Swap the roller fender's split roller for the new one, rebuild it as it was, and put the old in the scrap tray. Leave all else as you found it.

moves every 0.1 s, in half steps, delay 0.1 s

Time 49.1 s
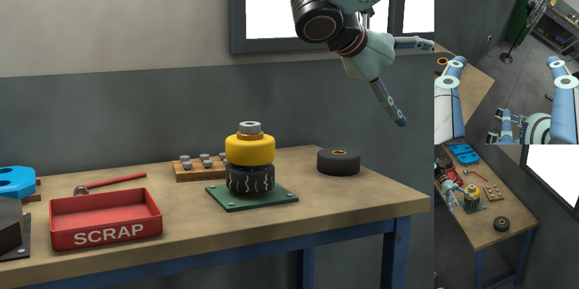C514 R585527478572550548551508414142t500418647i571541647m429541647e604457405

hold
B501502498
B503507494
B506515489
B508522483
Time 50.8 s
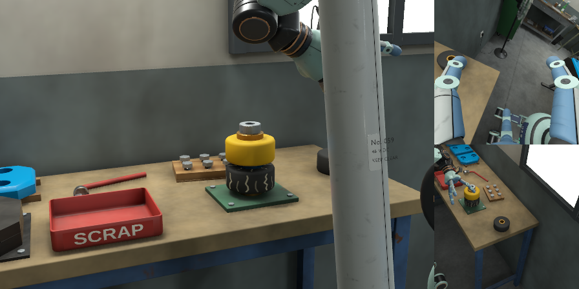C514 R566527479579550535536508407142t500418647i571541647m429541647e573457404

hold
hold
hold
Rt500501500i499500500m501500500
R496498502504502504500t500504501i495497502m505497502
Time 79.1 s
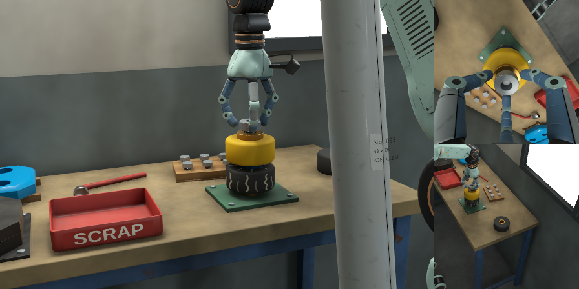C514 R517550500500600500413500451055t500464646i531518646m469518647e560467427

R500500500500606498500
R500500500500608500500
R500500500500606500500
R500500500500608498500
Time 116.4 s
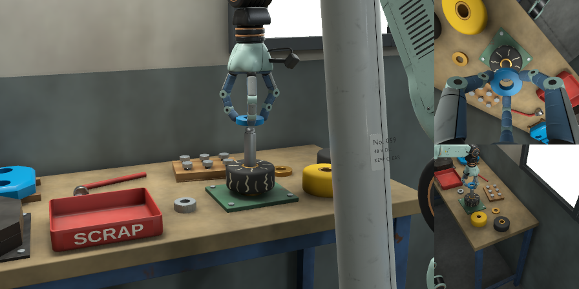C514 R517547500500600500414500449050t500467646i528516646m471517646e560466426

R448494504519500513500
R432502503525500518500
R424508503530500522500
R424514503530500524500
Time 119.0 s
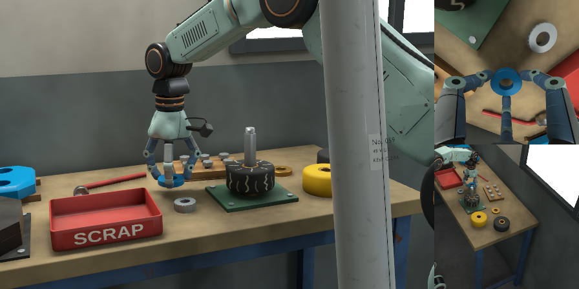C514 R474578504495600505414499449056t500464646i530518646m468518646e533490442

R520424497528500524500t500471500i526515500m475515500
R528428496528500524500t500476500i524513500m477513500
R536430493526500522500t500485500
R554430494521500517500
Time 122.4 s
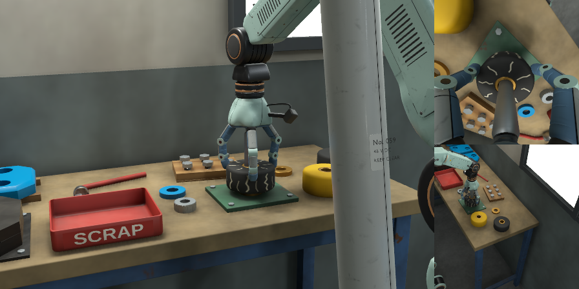C514 R517574500500600500414500449096t500442647i548526647m450527646e556471433

R502432500t500523498i465483492m536482493
R502410500t500522498i466483492m535483493
R500402502t500521498m534483493
R500404502i467483493
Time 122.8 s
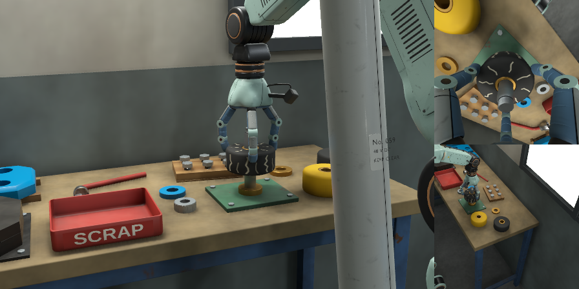C514 R517561500500600500414500449096t500443647i548526647m450527647e558468429

R500406502
R502422500
R500442500
R500466500
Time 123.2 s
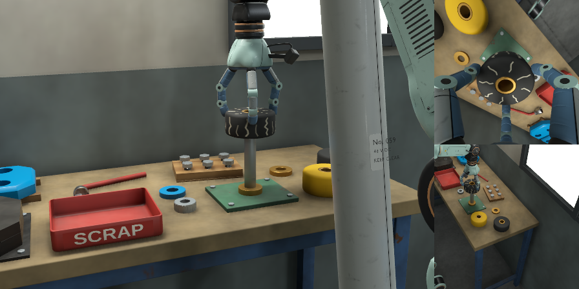C514 R517543500500600500414500449096t500443647i548526647m450527647e560466425

R500486500
hold
hold
R487492493504498504500
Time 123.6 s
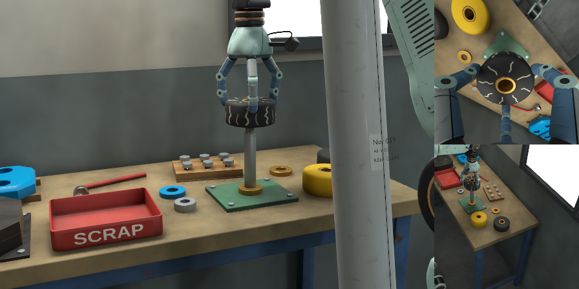C514 R517539500500600500414500449096t500443647i548526647m450527647e561466425

R469488482509498507500i466484492
R446488468519498513500
R427494457525496518500
R418496454528494522500
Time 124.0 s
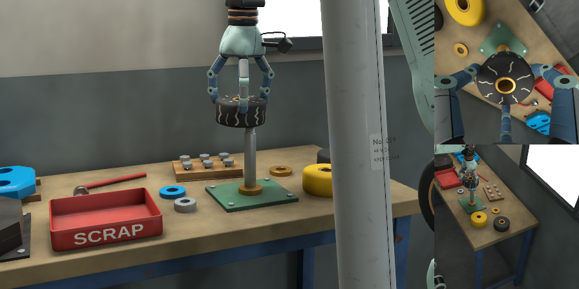C514 R510538497495600508415500448096t500443647i548526647m450527647e562463420

R414500452528494526500
R414504452524494528500
R412506452518494527500
R408508452509494519500
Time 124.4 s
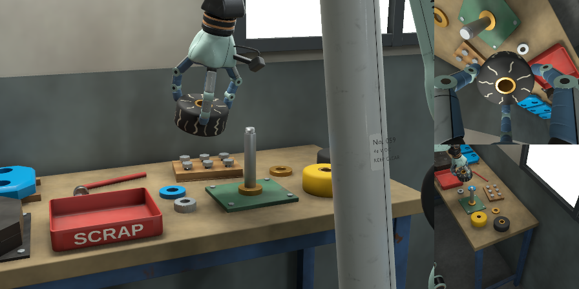C514 R491539487477593527418496443096t500443647i548526647m450527647e566459411

R402512451501492512500
R402518451494492504500i466485492m534484493
R406524453490492497500
R411530456485492487500
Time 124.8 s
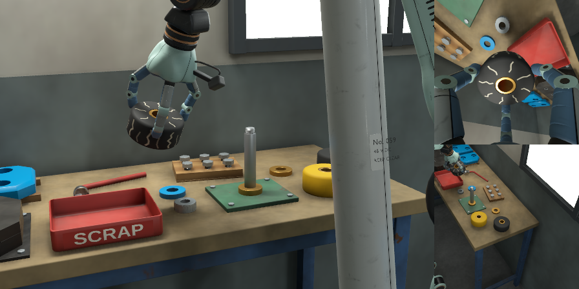C514 R469542477467590527421490439096t500443647i548526647m450527647e559461413

R417538462480494477500
R425550467478494472500
R436560473478494470500
R452574479480494471500
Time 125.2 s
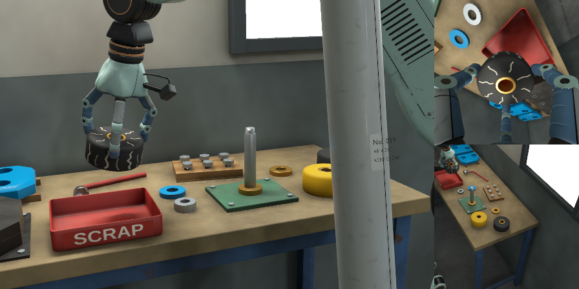C514 R451551468481597513423493437096t500443647i548526647m450527647e539472420

R469584488484496473500
R486584495491498483500
R496580498
R502554500
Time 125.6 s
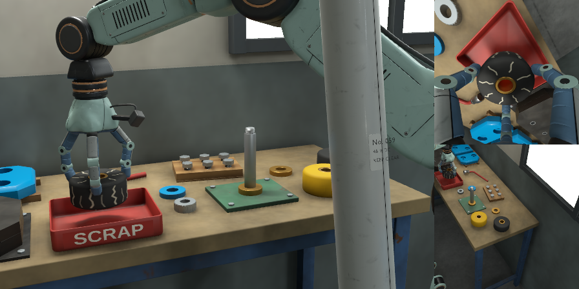C514 R444570465501600500424500435096t500443647i548526647m450527647e520489426

R504532500
R502512500
hold
hold
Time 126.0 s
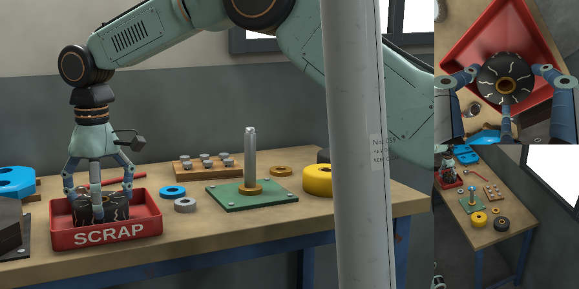C514 R445579465500600500424500435096t500443647i548526647m450527647e519491427

R500502500t500510500i482492499m518492499
Rt500501500i500500501m500500501
Rt500498500i502501500m498501500
Rt500496500i503502500m497502500
Rt500492500i508505500m493504500
Ri508505500m494504500
Rt500497500i505503500m497503500
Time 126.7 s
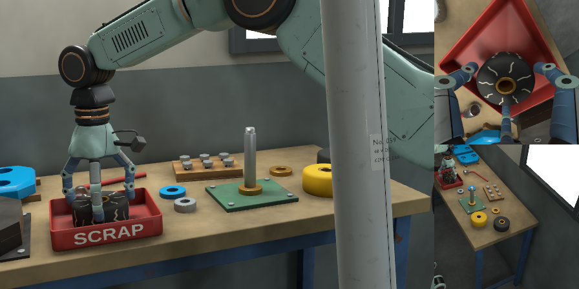C514 R445579465500600500424500435111t500436647i554530647m444531647e519491427

Rt500500499
Ri500501500
hold
R500490502
R500472502
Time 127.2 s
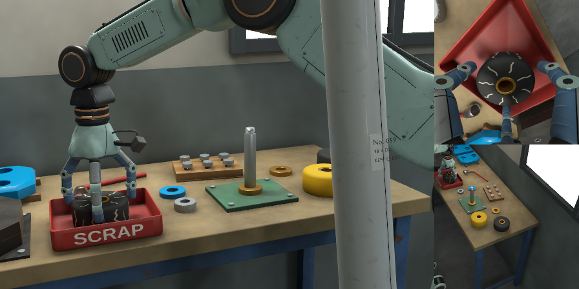C514 R445579465500600500424500435115t500435646i557533647m443533647e519491427

R504448502502502506500t500502501i498499500m502499500
R512424503507504516500t500507501i492495501m509495501
R527416512514508523500t500503500i498499500m503499500
R544422523518510529500t500498499i501501499m499501499
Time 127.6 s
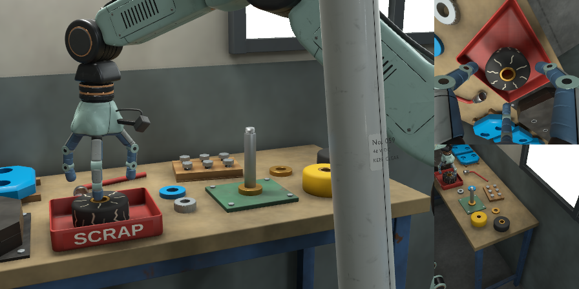C514 R446566466492600504423497437106t500439647i553530648m447530647e524484425

R556436532518510531500t500496500m496502499
R567446537520512531500
R577456543520512527500t500499500
R584464546517512519500
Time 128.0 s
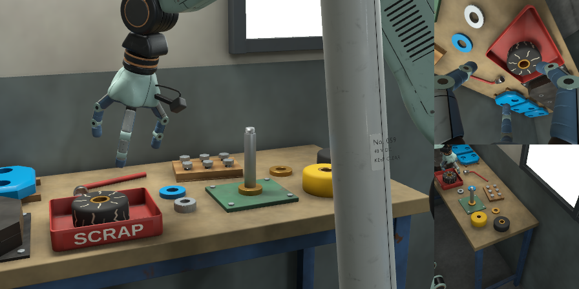C514 R459552473471593521419488442112t500436647i555532646m445532647e545468419

R590468554513514511500
R590472556506514502500
R592476558502514496500
R592482558502514494500
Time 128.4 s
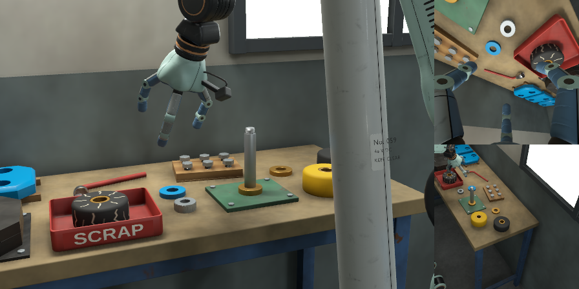C514 R478545485467589531415487449113t500435647i555532646m444532647e561461413

R594486559502514494500
R596488557502514494500
R592490558504514496500
R594492559504516496500
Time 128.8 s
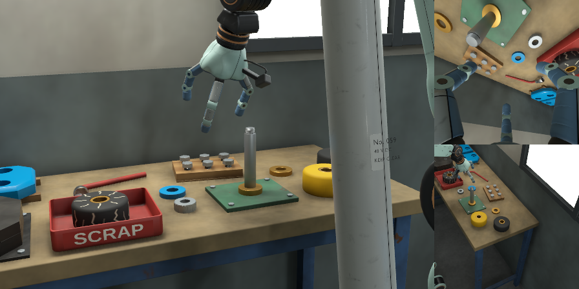C514 R500542498474590535410490458113t500435647i555532646m444532647e567459411

R594494557502514494500
R594496559502514494500
R592498560504514496500
R594498559504516496500
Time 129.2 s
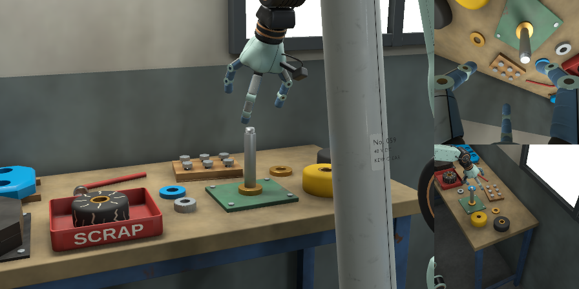C514 R521541510480590538406493467113t500435647i555532646m444532647e570459411

R594500559504516494500
R594502559504514494500
R592508558502514496500
R594514557502514496500
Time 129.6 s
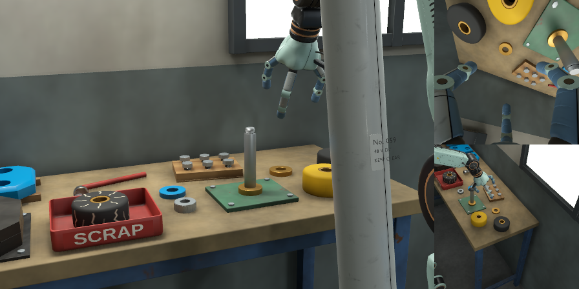C514 R542541523487590542403497478113t500435647i555532646m444532647e571460415

R592522558494514494500
R584528556481514491500
R574540551469512492500
R563552546466510494500
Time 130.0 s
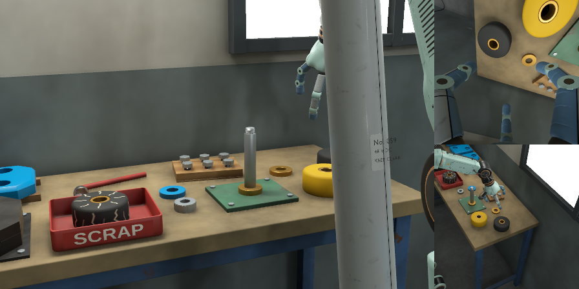C514 R562546535495594534401499488113t500435647i555532646m444532647e572465427

R551564536466510494500
R536574527466510496500
R523570518470510496500
R511554509480508497500
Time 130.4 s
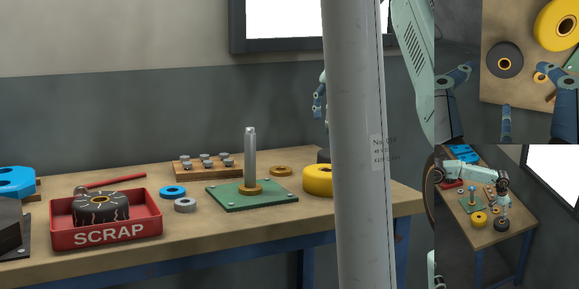C514 R573561541499600508400499496113t500435647i555532646m444532647e574479449

R502534502490504499500
hold
R500502500498500500500
hold
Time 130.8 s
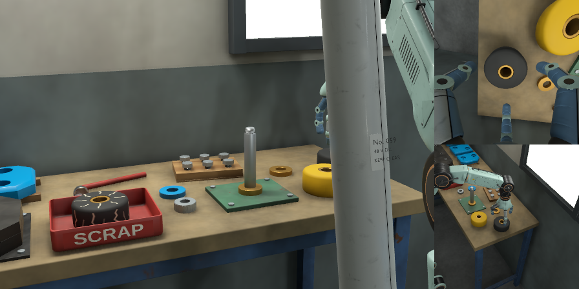C514 R573567542500600500400500499113t500435647i555532646m444532647e574487456

hold
R502512498
R504526498
R504542500
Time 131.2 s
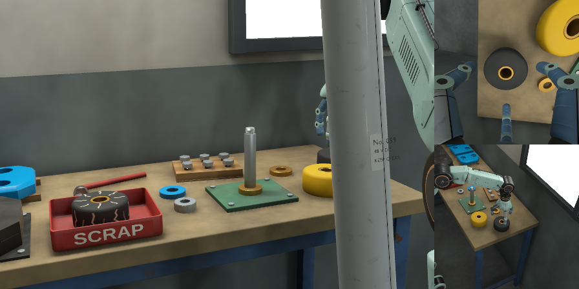C514 R574569541500600500400500499113t500435647i555532646m444532647e574487457

R502552500
R500546498
R500530498
R500514500
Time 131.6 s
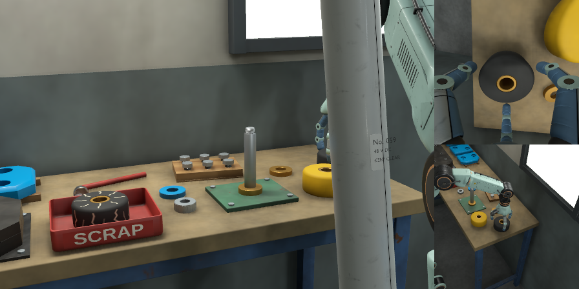C514 R574578541500600499400500499113t500435647i555532646m444532647e574489459

hold
hold
Rt500507500i494497500m505497500
Rt500504500i496498500m504498500
Rt500513500i485491500m516491500
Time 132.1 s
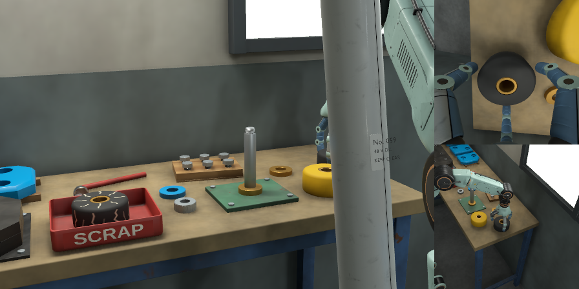C514 R574580541500600500400500499106t500439647i553531646m447531647e574490459

Rt500507500i495497500m505497500
Rt500501500
Rt500508500i483490499m517490499
Rt500520499i469482495m532482495
Rt500527497i462478491m539478491
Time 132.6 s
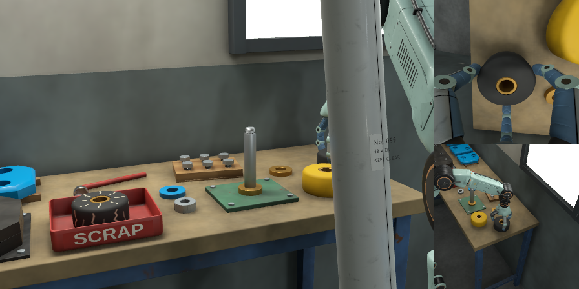C514 R574580541500600500400500499098t500443647i548528647m450528647e574490459

R502498500
R502488500t500527496
R502472500i464480491m537479491
R500448500t500526497i465481492m536480492
R500428500t500525497i466482492m535480492
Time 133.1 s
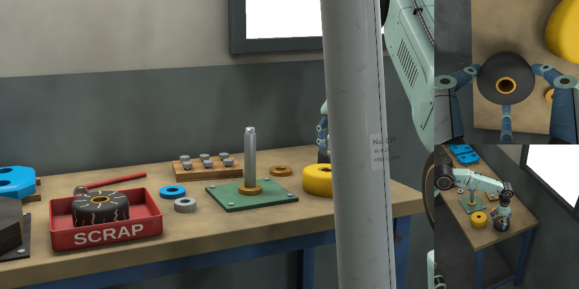C514 R574577541500600499400500499096t500443647i548527647m451528647e574489458

R500436500
R500456500t500524498m534481493
R500480500i467483493
Rm533481493
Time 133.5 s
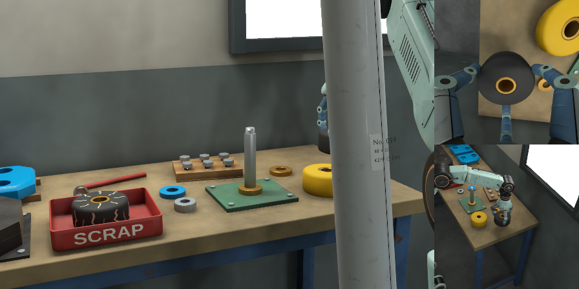C514 R574566541500600500400500499096t500443647i548527647m451528647e574486456

hold
hold
R498480498506498500500
R496460494512496501500
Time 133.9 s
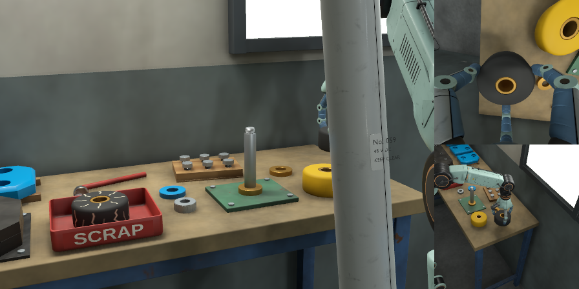C514 R574565541500600500400500498096t500443647i548527647m451527647e574486456

R485438485522494502500
R474428474530494502500
R459428463536492503500
R447438454536492503500
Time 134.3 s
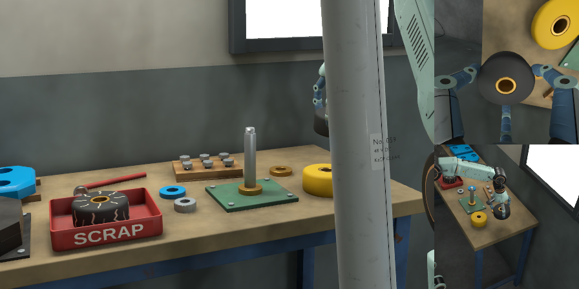C514 R570552538498598519400500494096t500443647i548527647m451527647e573475444

R436448444534492506500
R427458439531490508500
R421466437519490507500
R417472436502490504500
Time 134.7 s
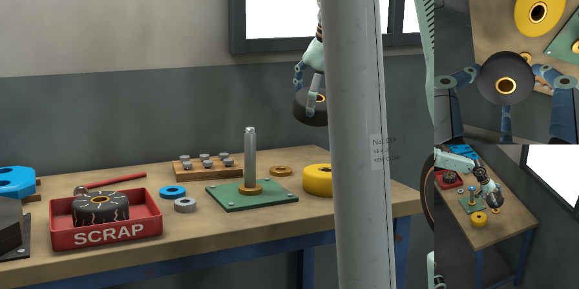C514 R555542527492590542401498487096t500443647i548527647m451527647e572462421

R415478440484490501500
R420482444472490498500
R422486445465490492500
R422490447463490491500
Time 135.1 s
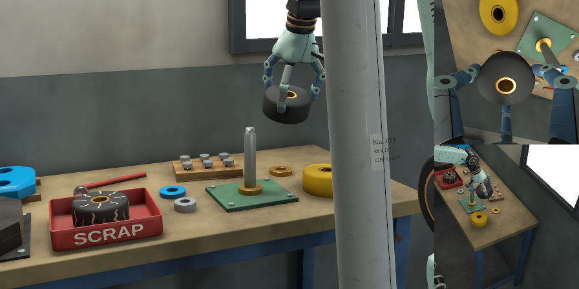C514 R536538514490595530402496480096t500443647i548527647m451527647e570460414

R422494447463490489500
R426496451467490486500
R445502462475492490500
R464506473483496493500
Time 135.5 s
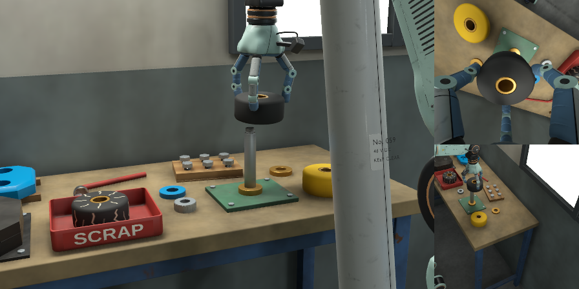C514 R520538502498600505404500474096t500443647i548527647m451527647e564464422

R483504487
hold
hold
hold
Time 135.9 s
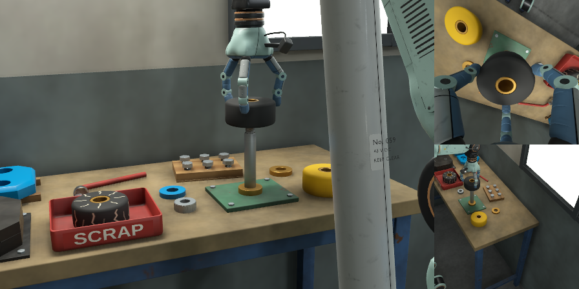C514 R517539500500600500404500473096t500443647i547527647m451527647e560466425

R500508498
R500520498
R500528498
R500534498
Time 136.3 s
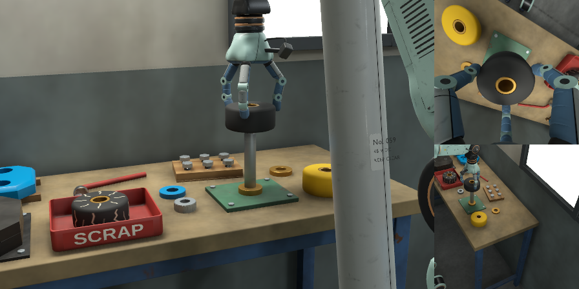C514 R517543500500600500404500473096t500443647i547527647m451527647e560466425

R500548500
R500564500
R502574500
R502576498
